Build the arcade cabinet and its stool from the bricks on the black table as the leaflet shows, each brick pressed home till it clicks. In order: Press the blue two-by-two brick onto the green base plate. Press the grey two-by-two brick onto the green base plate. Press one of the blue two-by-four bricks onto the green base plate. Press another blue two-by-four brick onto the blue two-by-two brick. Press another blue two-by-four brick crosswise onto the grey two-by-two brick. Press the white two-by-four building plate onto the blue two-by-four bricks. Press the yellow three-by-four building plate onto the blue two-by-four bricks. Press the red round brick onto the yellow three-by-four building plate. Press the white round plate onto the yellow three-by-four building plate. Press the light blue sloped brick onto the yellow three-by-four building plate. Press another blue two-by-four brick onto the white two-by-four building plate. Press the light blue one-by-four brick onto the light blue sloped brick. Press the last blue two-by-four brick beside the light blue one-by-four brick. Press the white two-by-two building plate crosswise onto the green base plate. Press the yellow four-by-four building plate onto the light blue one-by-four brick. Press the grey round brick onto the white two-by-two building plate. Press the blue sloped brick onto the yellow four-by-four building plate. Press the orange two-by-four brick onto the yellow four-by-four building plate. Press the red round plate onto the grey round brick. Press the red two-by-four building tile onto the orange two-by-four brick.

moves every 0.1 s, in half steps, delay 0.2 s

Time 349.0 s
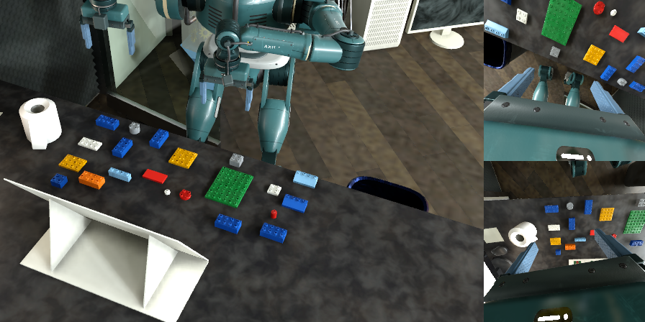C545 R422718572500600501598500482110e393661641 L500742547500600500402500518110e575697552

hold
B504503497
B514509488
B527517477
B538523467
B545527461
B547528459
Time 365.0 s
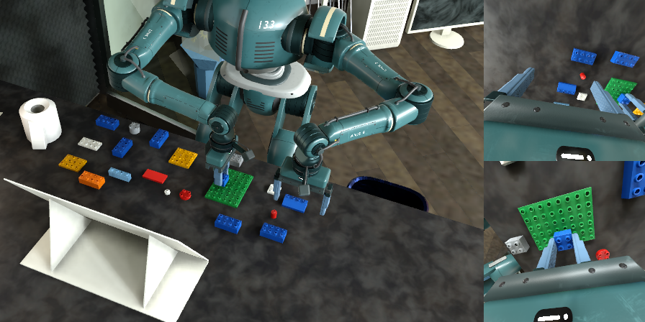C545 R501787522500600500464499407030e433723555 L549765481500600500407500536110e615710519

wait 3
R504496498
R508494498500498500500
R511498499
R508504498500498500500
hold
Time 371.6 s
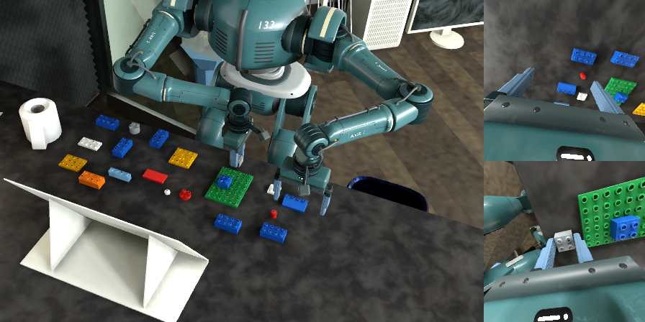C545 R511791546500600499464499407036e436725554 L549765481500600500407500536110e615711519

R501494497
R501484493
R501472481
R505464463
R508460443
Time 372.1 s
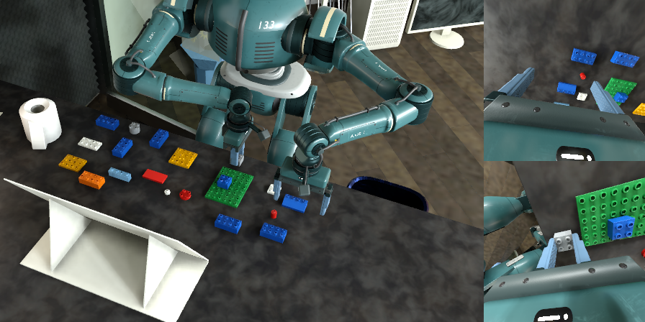C545 R511789545500600499465499407030e437725554 L549765481500600500407500536110e615711519

R510460426500498500500
R509468416
R505480413
R500502428
R492528456
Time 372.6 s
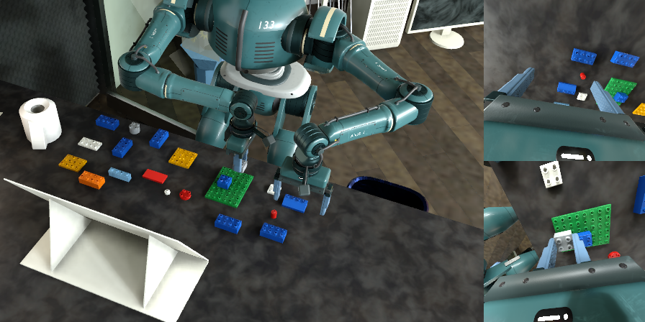C545 R513779527500600500465500406030e441719551 L549765481500600500407500536110e615711519

R488542482
R488536495
R494524501
hold
R500502500
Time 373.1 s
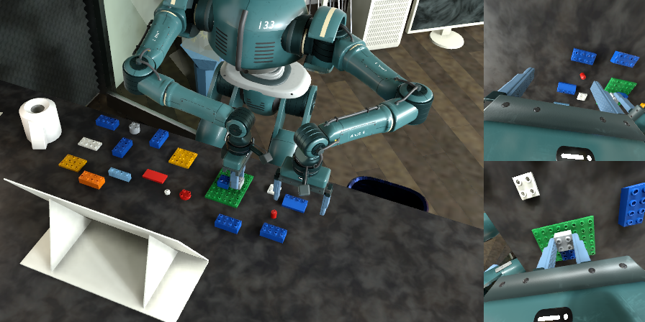C545 R512786518500600499465499406030e444722551 L549765481500600500407500536110e615711519

R500500500
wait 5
R496504502
R494506501
R494506501
hold
R498504501
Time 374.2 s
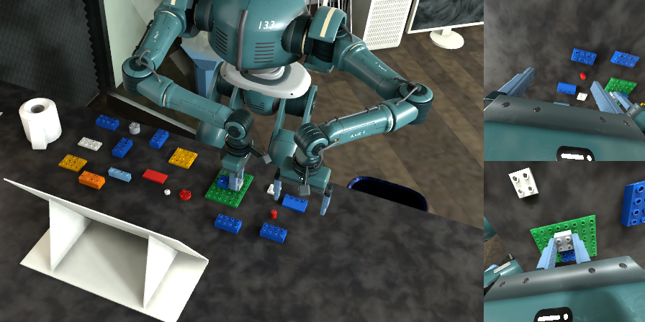C545 R511787519500600499465499406030e443723551 L549765481500600500407500536110e615711519

hold
R500504500
R500506500
R500510500
R500514500
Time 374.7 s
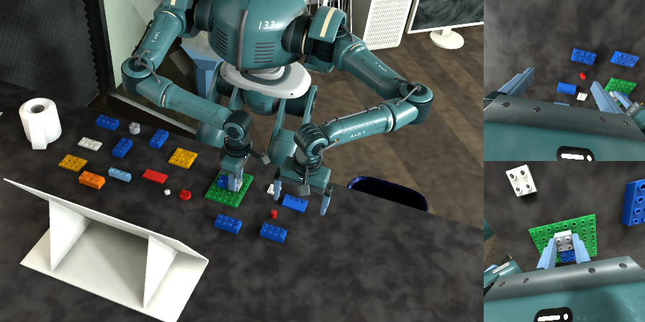C545 R510788519500600499465499406030e443723551 L549765481500600500407500536110e615711519

R500520500
R500522500
hold
hold
R500512500
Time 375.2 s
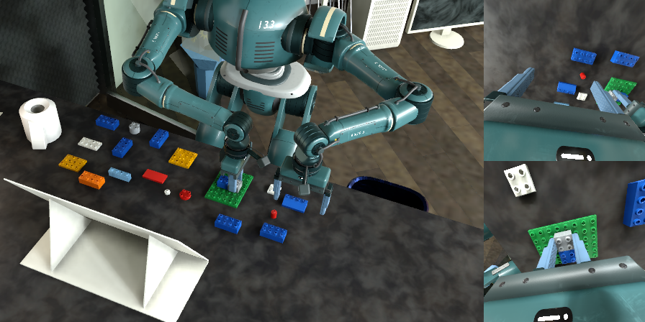C545 R511789519500600499465499406030e443724551 L549765481500600500407500536110e615711519

R500506500
hold
R500504500
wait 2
R500504500502500499540 L500500500500500500466
R500502500502500499540
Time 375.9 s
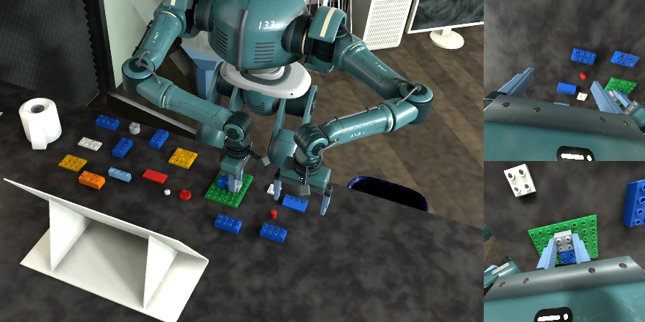C545 R511789519500600499465499406030e443724551 L549765481500600500407500536110e615711519

R500500500500500500539 L489502501
R498496501 L476502502
R493488504 L456508503
R483478507 L442516506
R463474515 L427524508
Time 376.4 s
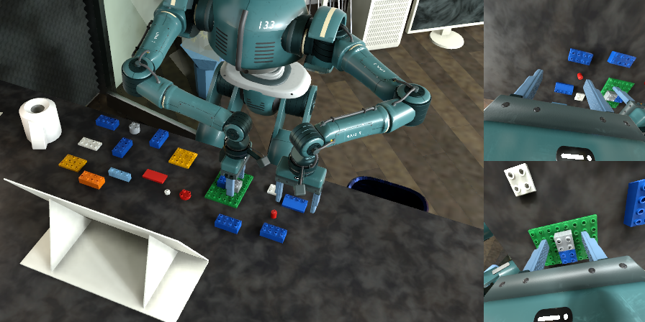C545 R510789519500600499465499406063e443724551 L547765481500600500407500536080e613711518

R441478525 L415528507
R419484535 L406530507e422506469
R404488541 L405530508
R396490543 L409530508498500501500
R394492543 L421534509
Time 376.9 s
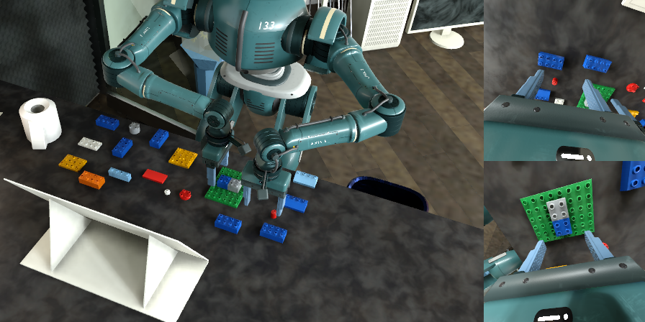C545 R495784525500600499465499406075e430720556 L524773483500600500407500536076e597713510

R395494545 L435532506
R395494545e421482581 L450532504
R395494545 L470528503
R394492543 L485524501
R392494544501498502500 L496516500
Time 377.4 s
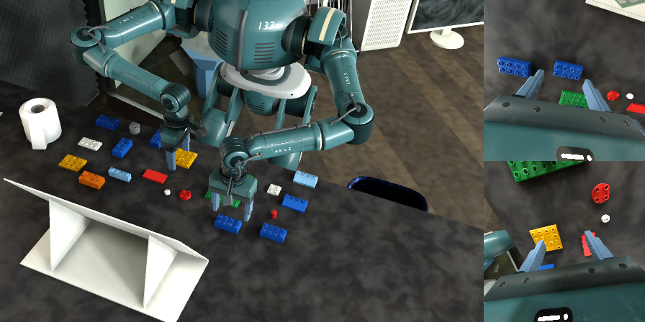C545 R467781537501600499465499406075e406717575 L506781485500600500407500536076e579717506

R395492545
R399494545
R404498541
R415504537
R432510530
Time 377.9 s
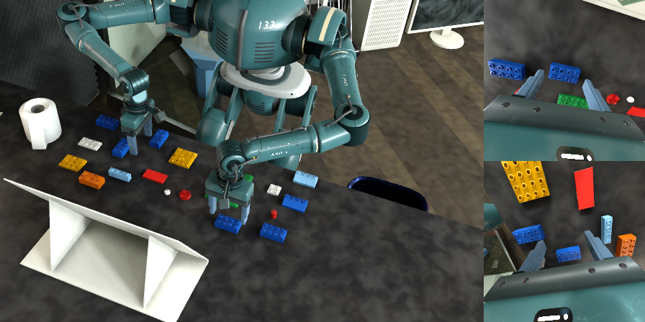C545 R439780548500600499466499406075e391714602 L505784485500600500407500536076e577719506

R458518518
R477522508e499498512
R490516503
hold
hold
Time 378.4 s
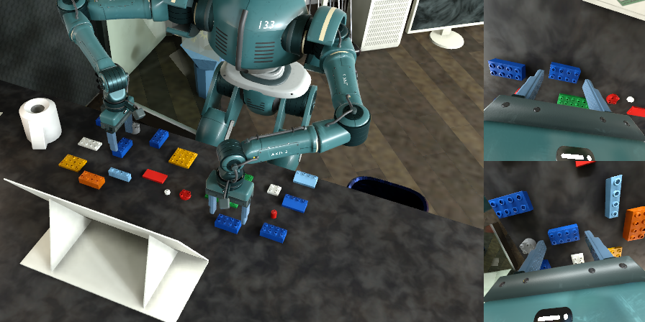C545 R426783553500600500466500406075e388714616 L505784485500600500407500536076e577719506

hold
hold
hold
R502498499
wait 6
L500508500
L499518498498500501500
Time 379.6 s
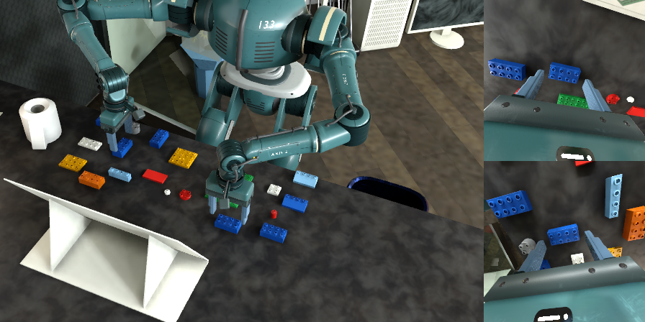C545 R427783553500600500466500406075e388714616 L505784485500600500407500536076e577719506

L499528498
L499532498
L500528500
L500520500
hold
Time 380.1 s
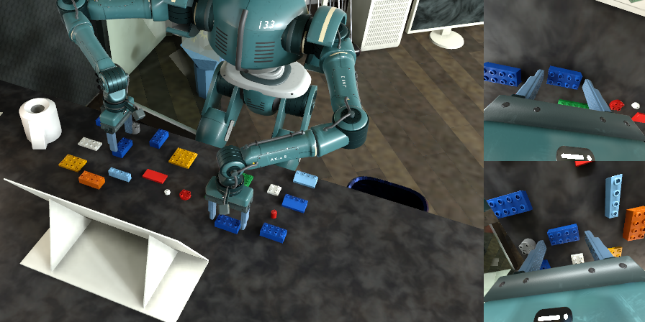C545 R427783553500600500466500406075e388714616 L505790484499600499407500536076e577721507

L502502499
hold
hold
L500500500500500500460
L500500500500500500460
L500500500500500500460
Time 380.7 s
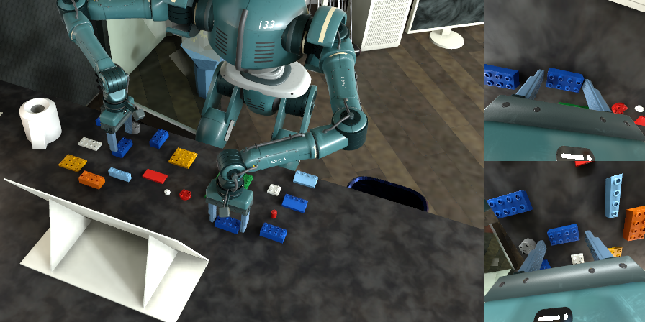C545 R427783553500600500466500406075e388714616 L505791484499600499407500536074e577723507

L500500500500500500460
L500498500500500500490
L500488500500500500490
L500476504500500500490
L502464521
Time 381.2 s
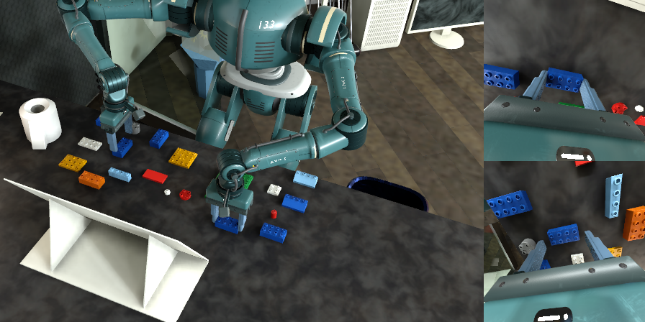C545 R427783553500600500466500406075e388714616 L505791484499600499407500536062e577723507

L504460541
L506462565
L508468582e521484500
L510476595e521482500
L510482599
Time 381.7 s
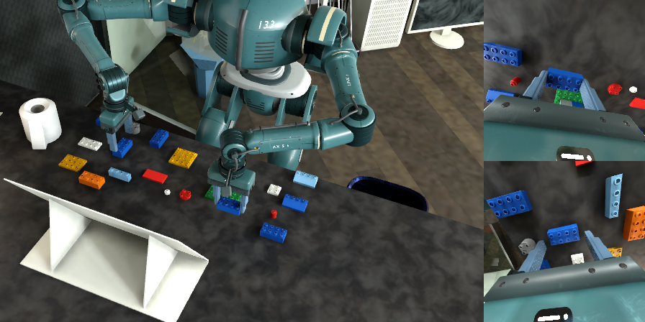C545 R427783553500600500466500406075e388714616 L506783493499600499407500536062e580719507

L509484602
L509488602
L510500595
L507514580503500501500
L501532545
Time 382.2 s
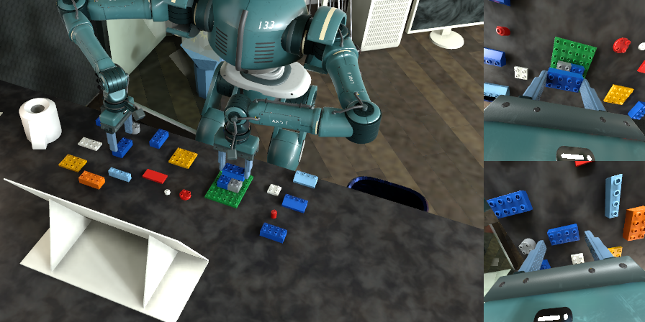C545 R427783553500600500466500406075e388714616 L509777521499600498407500536062e583717507

L497544511
L494544494
L496532493
L498516496
hold
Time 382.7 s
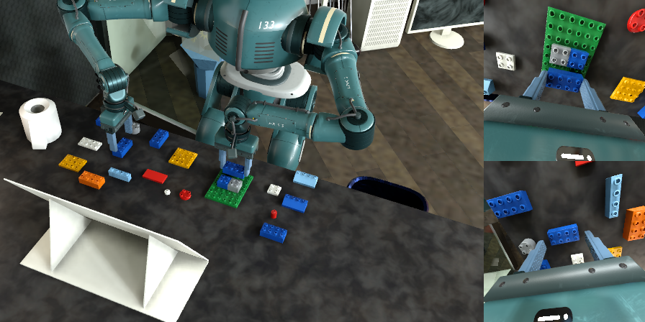C545 R427783553500600500466500406075e388714616 L508786529499600500407499536062e581722507

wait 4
L499502494
L499506489499500498500
L500506491
L500504496
L499502498
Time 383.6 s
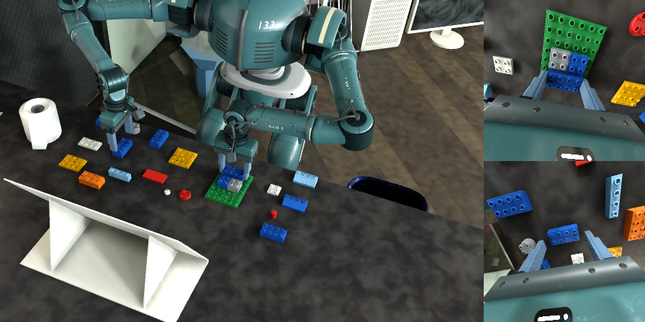C545 R427783553500600500466500406075e388714616 L508788527499600499407499536062e581724507

hold
L500504500
L500506500
L500512500
R500502500 L500518500e496500500
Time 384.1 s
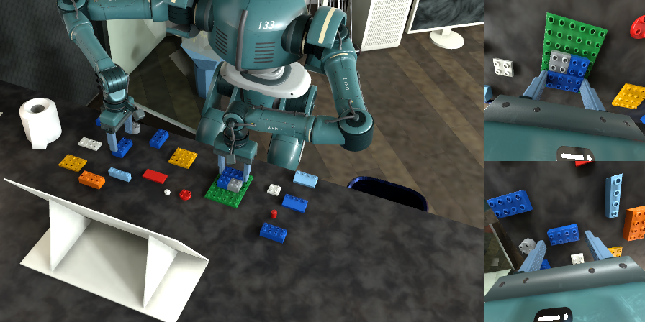C545 R427783553500600500466500406075e388714616 L508789527499600499407500536062e581724507

R500510500 L500524500e500504500
R500518500 L500530500
R500526500 L500526500
R500530500 L500524500
R499526498 L500516500
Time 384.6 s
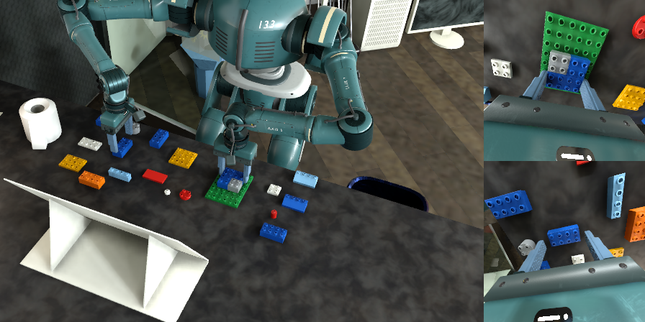C545 R427785553500600499466499406075e388715616 L508790527499600499407500536062e580724507

R497518499 L500506500
R499510498 L500504500
R500502500
hold
hold
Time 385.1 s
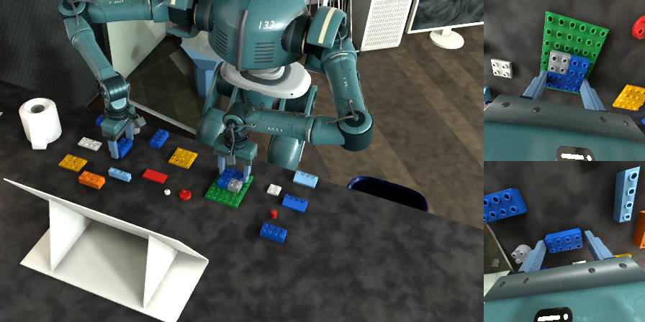C545 R427791553500600500466500406075e388717615 L508790527499600499407500536062e580724507

R500500500500500500460 L500504500500500500513
R500500500500500500460
R500502500500500500460
R500500500500500500460
R500498500500500500490
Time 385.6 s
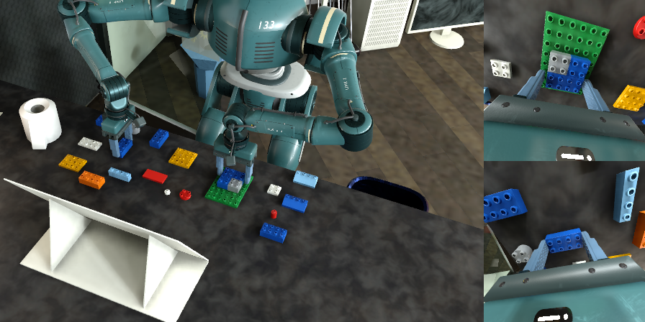C545 R427791553500600499466500406063e388717615 L508790527499600499407500536073e580724507

R500486500500500500490 L500498500
R504472498500500500490 L500494500
R519456492 L500484500
R539448484 L501474497
R565456474 L509462486
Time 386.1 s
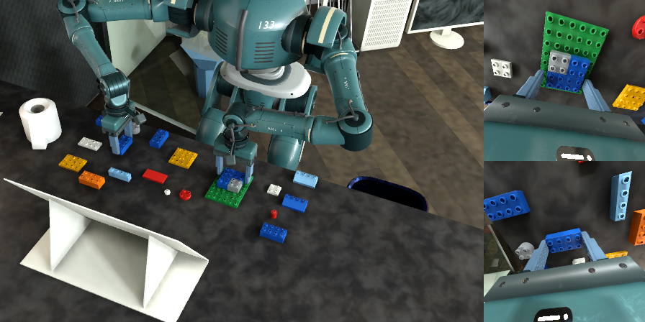C545 R427787553500600500466500406062e388716616 L508789527499600499407500536075e580724507

R588470466e518492415 L517454468
R602484461e527490399 L530462445
R606492461e537498396 L542478425
R605498459499502498500e544508401 L549494414
R605498459e554506403 L548502408
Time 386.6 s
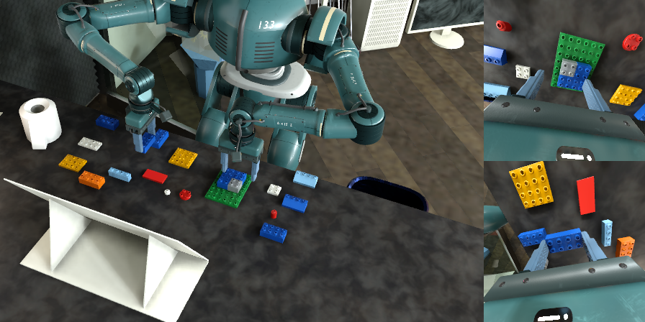C545 R448778545499600500466500406062e392713598 L513780518499600499407500536075e586718508

R604498462 L548510408
R606496461 L549512410
R606498461 L548512415
R603500460 L544510422
R598500463 L536508433501498497500
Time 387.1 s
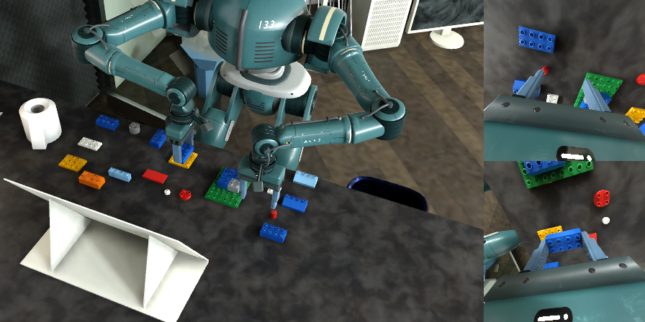C545 R476777535500600500465499406062e407714572 L526781494499600499407500536075e599717511

R593502466 L530508445
R580508471 L519510460500500500500
R565514477 L514508475
R542518484500500500500 L507504487
R520522491
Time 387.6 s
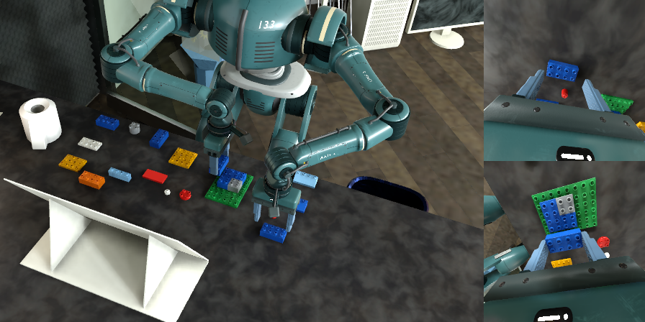C545 R499778527500600500465499406062e429717556 L534783480500600500407500536075e601718512

R505516497
hold
R500500500
hold
hold
hold
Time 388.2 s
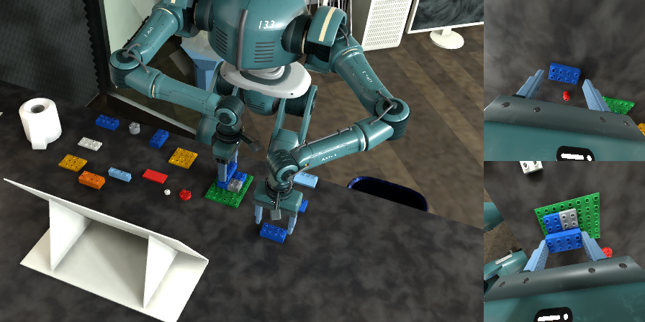C545 R505782525500600500465499406062e435719553 L535784478500600500407500536075e601718512

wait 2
R499502498
R499506498
R500508500500498500500
hold
R500502500
R500502500
R500504500
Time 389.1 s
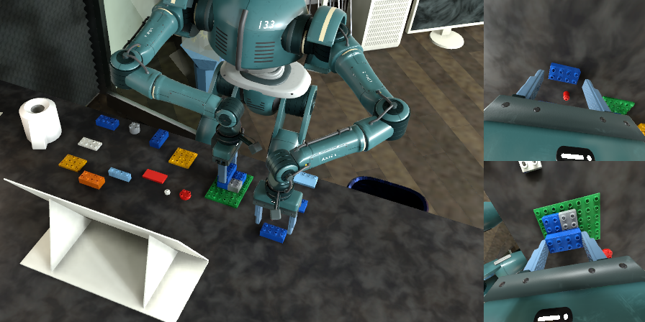C545 R505783525500600499466499406062e435720553 L535784478500600500407500536075e601718512

R500506500
R500512500
R500520500 L500502500
R498526501 L500510500
R498532501 L499520498e500500500
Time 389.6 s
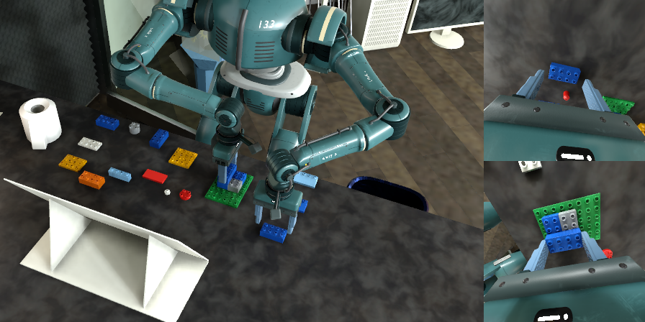C545 R505783525500600499466499406062e435720553 L535784478500600500407500536075e601718512

R498534501 L501528497
R498532501 L498530496
R498522501 L499528498
R498514501 L501520497
R498512501 L501510497
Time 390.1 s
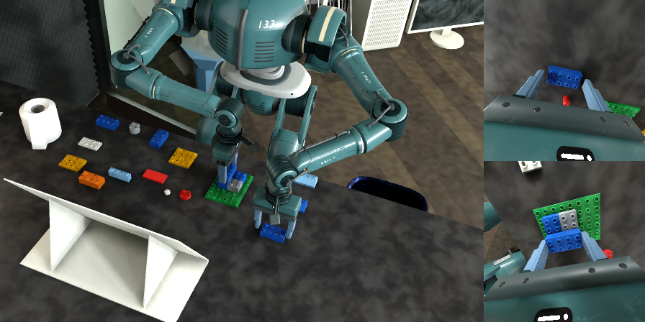C545 R505783525500600499466499406062e435720553 L535790479500600500407500536075e601719512

hold
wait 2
R500504500
R500498500
R500494500 L500500500
R500492500
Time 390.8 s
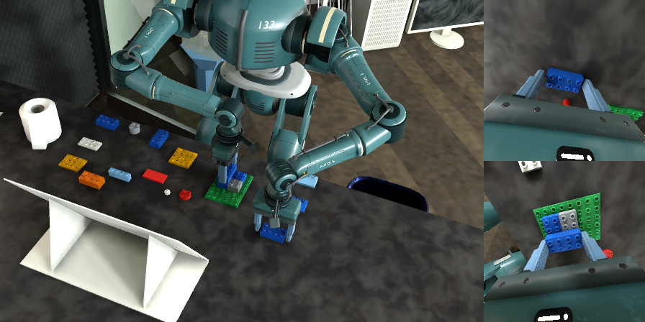C545 R505783525500600499466499406062e435720553 L535791478500600500407500536075e600720512

hold
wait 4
R498502501
hold
hold
hold
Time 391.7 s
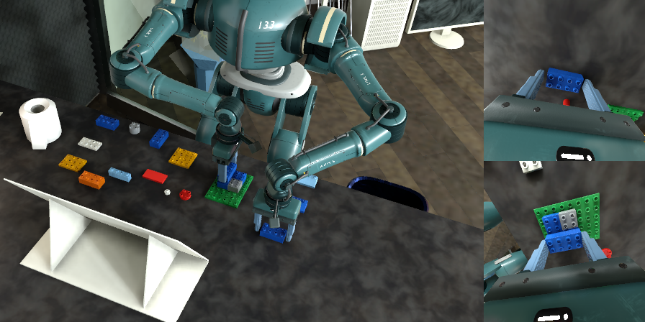C545 R505782525500600499466499406062e435719553 L535791478500600500407500536075e600720512

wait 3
R500502500
R501504502
R501504502
R500504500
R500504500
R500506500
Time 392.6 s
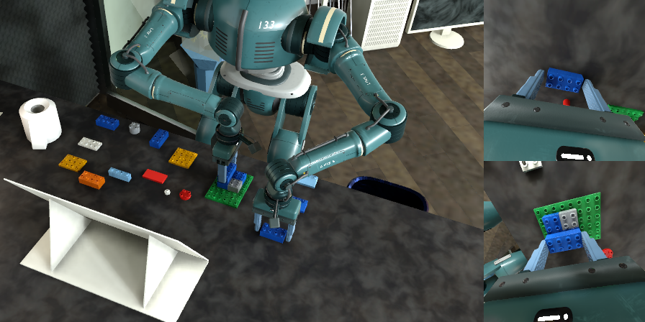C545 R504783525500600499466499406062e435720554 L535791478500600500407500536075e600720512

R500512500
R500518500
R500526500
R500532500
hold
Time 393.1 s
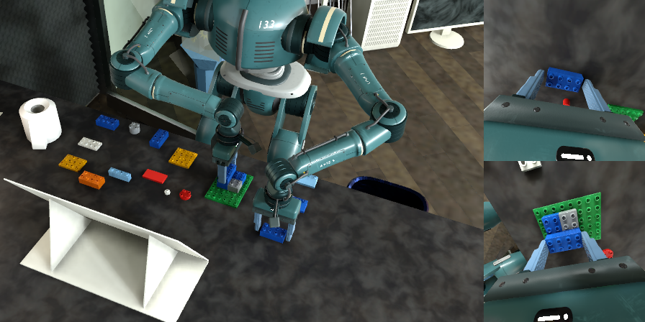C545 R504784525500600499466499406062e435720554 L535791478500600500407500536075e600720512

hold
R500516500
R500506500
hold
R500504500
hold
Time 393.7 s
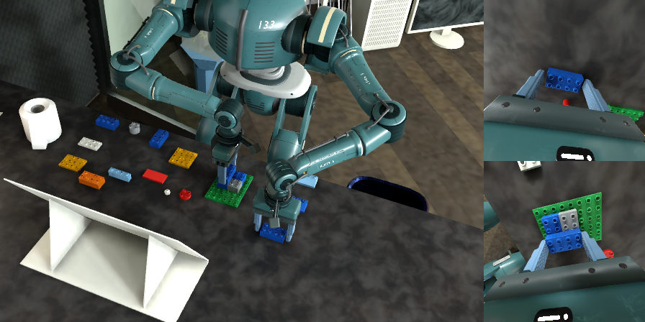C545 R504784525500600499466499406062e435721554 L535792478500600500407500536075e600720512

hold
R500504500502500499513 L500500500500500500460
L500500500500500500460
L500502500500500500460
L500500500500500500460
L500500500500500500490
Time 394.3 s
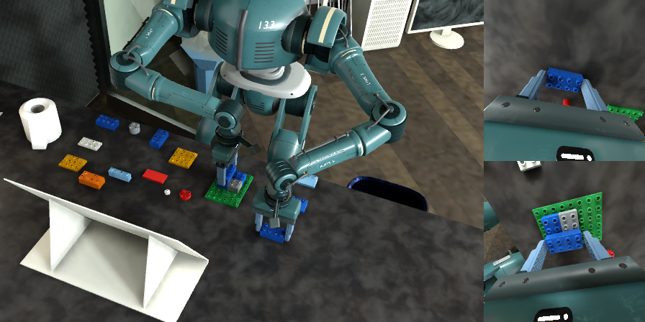C545 R504785525500600500466500406070e435721554 L535791478500600500407500536069e600720512

L500500500500500500490
L500500500500500500490
hold
R500490500 L500494500
R500476500 L500480500
R488462504500502500500 L494462510500508500500
R471452509500508500500 L486450525500522500500
R443456517500518500500 L478452544499540498500
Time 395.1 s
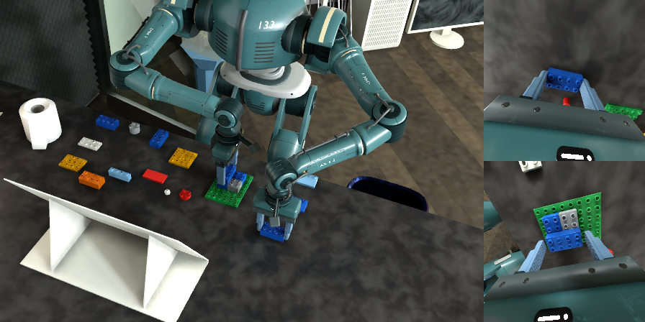C545 R504783525500600500466500406075e435720554 L535790478500600500407500536062e601720512

R417470527500528500500 L471464556500556500500
R400486533500536500500 L469478560500566500500e491488496
R396498535500544500500 L470488559502568499500e488490495
R394506535501548502500 L470494557502570499500e483496493
R394508535501550502500 L471498556502570499500e480496493
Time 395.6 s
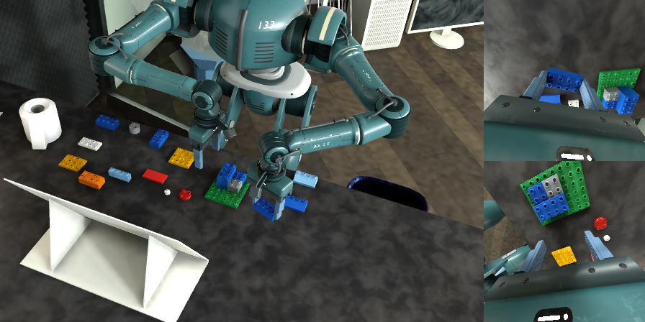C545 R488773530500600499448500414075e419715562 L529779490500600499428501570062e601716512

R392508536501554502500e430496585 L473500555500568500500
R392506536503556501500e436494591 L471498556500568500500
R394506535502556499500e445498596 L471500556500568500500
R394508535500558500500e453500598 L468502558502566499500
R392508536501556502500e460496599 L468506558502558499500
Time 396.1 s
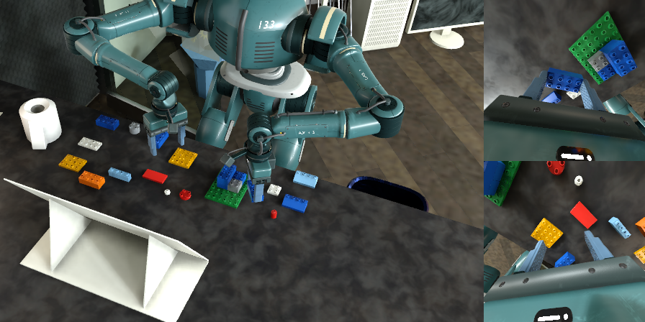C545 R459775539500600500414500448075e398714584 L521778505500600499485501599062e596714510

R392508535501554502500 L470510555500548500500
R394506535501552502500 L475516543500534500500
R394506535500550500500 L481520528500518500500
R394508535500546500500 L487520514
R398510534500540500500
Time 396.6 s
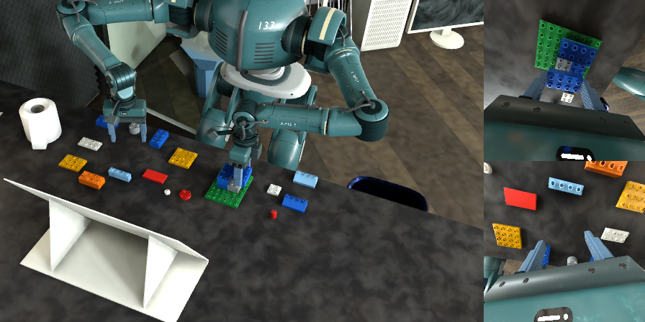C545 R431777548500600500400500497075e388714610 L513780519500600499533501594062e587716508

R410512530501532502500 L500502500
R426516526501524502500
R447520520501514502500
R469524510
R487520505500502500500
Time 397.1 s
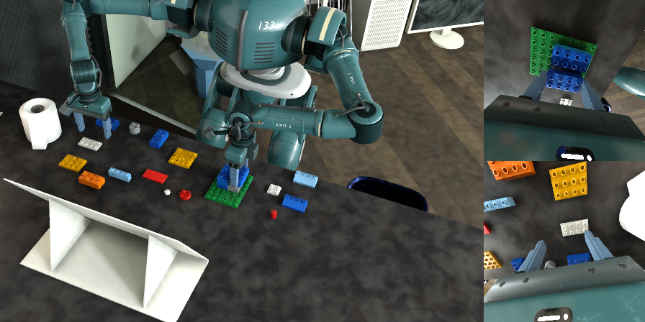C545 R406780556500600500405500531075e387714628 L511782521500600500535500593062e585717507

R496510502
R500502500
hold
hold
hold
